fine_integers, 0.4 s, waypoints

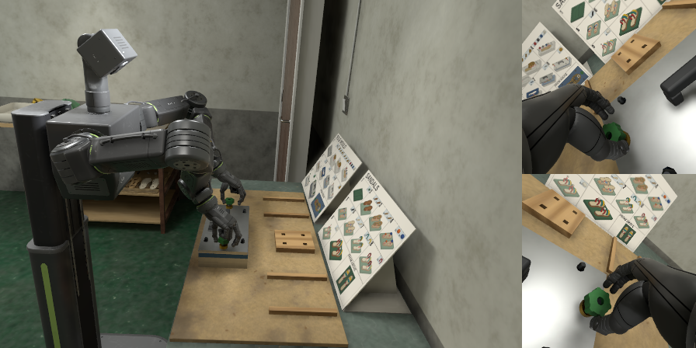R 430 -87 102, 1 0 -100, 97 -25 1, 43, tips 12 11 105, 20 67 105, 5 67 105, -8 34 55, -18 32 50. L 434 193 102, 1 0 -100, -100 0 -1, 42, tips 15 -12 104, 20 -67 105, 5 -67 105, -9 -34 55, -18 -33 50. Base. Camera 486 -1098 714, 4 93 -36, 100 -2 6
43004,-8653,10226,24799,19192,50,4349,1221,1079,10490,2029,6668,10526,506,6708,10540,-795,3397,5544,-1790,3245,4969,43405,19268,10226,-22195,22179,-89,4199,1501,-1238,10405,1958,-6712,10481,493,-6682,10537,-863,-3427,5478,-1819,-3284,4994,0,0,0

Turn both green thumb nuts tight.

46833,-7165,10151,24828,19206,12,4293,1254,1102,10491,2025,6621,10525,503,6755,10535,-800,3378,5478,-1777,3238,4924,46692,21487,10093,-22198,22205,-59,4381,1115,-1152,10523,1959,-6806,10495,490,-6676,10541,-865,-3427,5454,-1801,-3295,5010,2,0,-3
